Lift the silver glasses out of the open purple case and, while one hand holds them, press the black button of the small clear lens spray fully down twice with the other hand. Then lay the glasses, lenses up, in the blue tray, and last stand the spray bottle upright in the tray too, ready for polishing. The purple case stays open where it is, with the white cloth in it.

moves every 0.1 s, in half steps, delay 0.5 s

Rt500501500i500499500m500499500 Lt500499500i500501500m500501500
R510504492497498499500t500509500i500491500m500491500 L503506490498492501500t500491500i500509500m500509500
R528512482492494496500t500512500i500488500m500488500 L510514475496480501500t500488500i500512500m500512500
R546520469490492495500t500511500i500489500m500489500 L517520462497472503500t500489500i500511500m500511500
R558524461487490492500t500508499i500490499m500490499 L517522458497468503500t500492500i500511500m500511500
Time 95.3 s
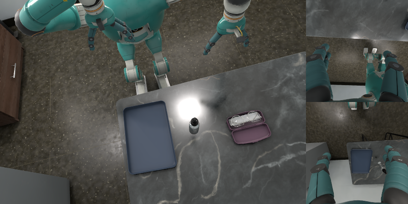C563 R442639381499600500598501519126t500425646i512574647m488574647e378617392 L544663380499600500402499482126t500575645i512426647m488426647e569634445

R563526457484486491500t500507500i500489500m500489500 L517524458496466501500t500493500i500511500m500511500
R565526454482486491500t500506500i500489500m500489500 L517524458494466502500t500494500i500511500m500511500
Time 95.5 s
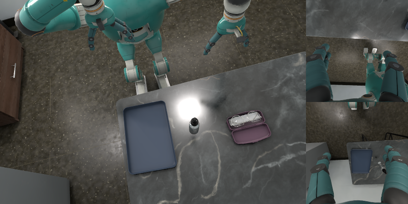C563 R443640380500600499598501519126t500428646i512571647m488571647e379617392 L544663380499600500402499480126t500573646i512429647m488429647e569634445

R565528454482488491500t500506500i500488500m500488500e535510492 L518522455494466502500t500494500i500511500m500511500
R565528456482488491500t500507500i500489500m500489500e533510493 L519524457494466502500t500494500i500511500m500511500
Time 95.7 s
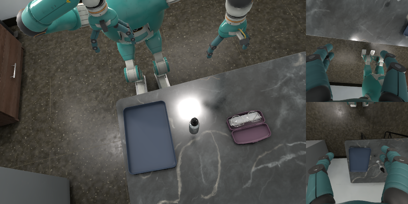C563 R448642377501600496598500522109t500436646i512562647m488562647e382618391 L546666376498600499405498470109t500564646i512438647m488438647e568635443

R565528456482486491500t500508500i500496500m500496500e535512492 L516524456494466502500t500493500i500511500m500511500
R565528456484486491500t500508500i500495500m500495500 L517522458495466504500t500492500i500511500m500511500
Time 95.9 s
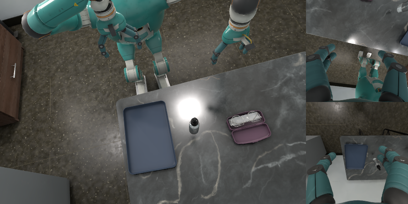C563 R455644372505599490596498527098t500441646i512556647m488556647e386619389 L548668371498600497409497458099t500560646i512444647m488444647e567635441

R563528455484488491500t500509500 L517522458495466504500t500491500i500512500m500512500
R565526454482488491500t500500499 L516524456494466502500t500491500i500512500m500512500
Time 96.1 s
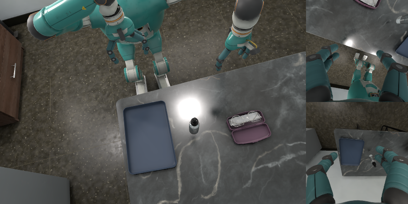C563 R462647367508598485595497531088t500444646i512549647m488549647e390620388 L550671366497600495416495447089t500556646i512450647m488450647e567636438

R565528456482488491500t500510499i500489499m500489499 L516524456494466502500t500491500i500512500m500512500
R565528456484486491500t500502500i500499500m500499500 L519524457496466501500t500491500i500507500m500507500
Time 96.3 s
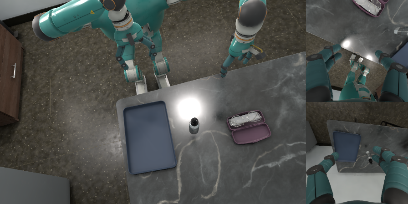C563 R469650362512597479593496537078t500449646i512544647m488544647e394622387 L552673361497600493423493436079t500552646i512457647m488457647e566636436

R565528454484486491500t500509500i500495500m500495500 L519522457496466501500t500489500i500506500m500506500e481502475
R565528454482488491500t500499500i500505500m500505500 L516522456494466502500t500488500i500504500m500504500
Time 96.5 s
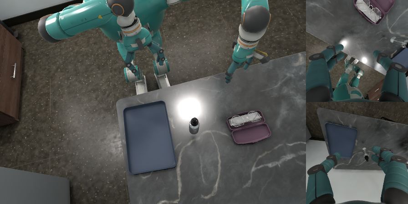C563 R476653357516595474591495541072t500453646i512542647m488542647e398624386 L554675357496600491432491427067t500547646i512463647m488463647e565637434

R563528457482488489500 L515522459494466502500t500488500
R563528457483486489500e537522498 L517524458494466502500t500492498i500508498m500508498
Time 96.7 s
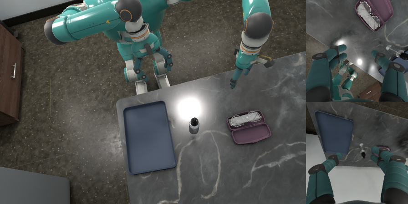C563 R484656352520593469589496546067t500455645i512539647m488539647e403626386 L555678352497599489442489419055t500542646i512470647m488470647e563638431

R563528455484486491500 L516524456494466502500t500496500i500501500m500501500
R561528457482488491500 L516524456494466502500t500498500
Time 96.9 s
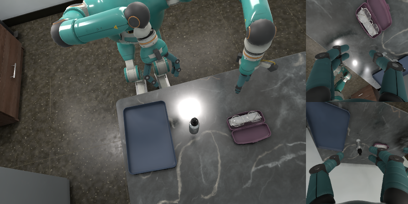C563 R491659347525590466586496551061t500459645i512537647m488537647e407629385 L558681347498599488453488412045t500536646i512474647m488474647e561639428

R556532461484488491500 L515528459496466501500
R550534466485488493500 L515532463499466503500
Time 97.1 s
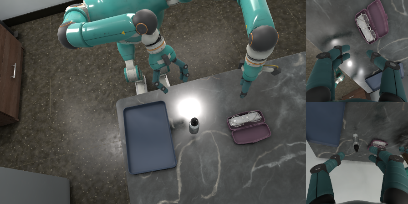C563 R498662343530587461584496555063t500459645i512539647m488539647e411632384 L559683343498599486465486407035t500528646i512476647m488476647e559640424

R539530472487490492500 L510542467501466502500
R531526479489492493500 L508550474503468501500
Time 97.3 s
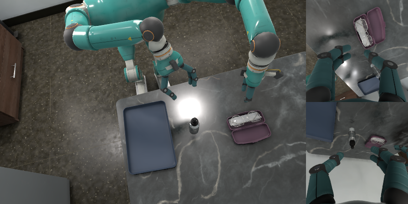C563 R505665337535584458580497559065t500458645i512541646m488541646e416635385 L561686338499599484477484404028t500525645i512480646m488480646e556641421

R519516487492496496500 L504550482503472503500
R509508495 L504542486503478503500
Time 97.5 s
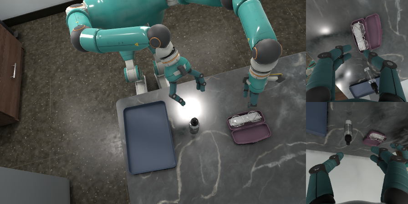C563 R511669333539580455577498563066t500458645i512541646m488541646e420639385 L563688333501598482490483402029t500524646i512478647m488478647e553643417

R502500499 L502526493503486501500
L499512498502494499500
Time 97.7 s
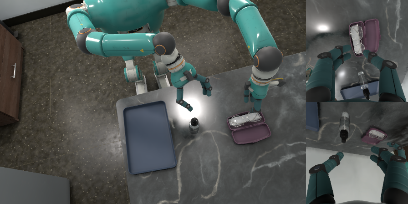C563 R516672330543577453575499566066t500458645i512541646m488541646e423642384 L564693330502599483503483402029t500524646i512478647m488478647e550647412

hold
hold
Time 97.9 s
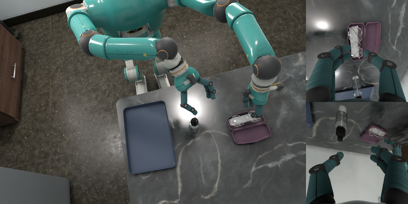C563 R518674328545575451574500568066t500458645i512541646m488541646e424644384 L565698327502599485514485402029t500524646i512478647m488478647e547650409

hold
L494516496503500501500
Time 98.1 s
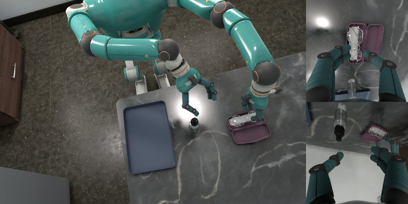C563 R519674328545575451574500568066t500458645i512541646m488541646e424644384 L565702327502599486520486403029t500524646i512478647m488478647e545653406

L492534494504500501500
L492538494504500501500
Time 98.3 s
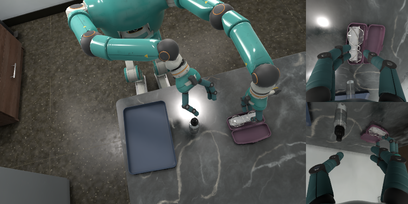C563 R519674328545575451574500568066t500458645i512541646m488541646e424644384 L565702327503599486520486403029t500524646i512478647m488478647e544653406

L497530497503500501500
L499526498
L499522498502500499500
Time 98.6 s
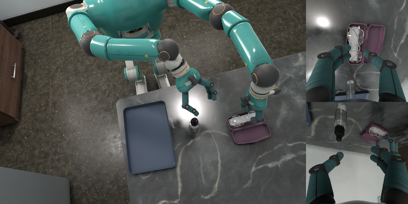C563 R519674328545575451574500568066t500458645i512541646m488541646e424644384 L565702326503599486520486403029t500524646i512478647m488478647e543654405

L499512498
hold
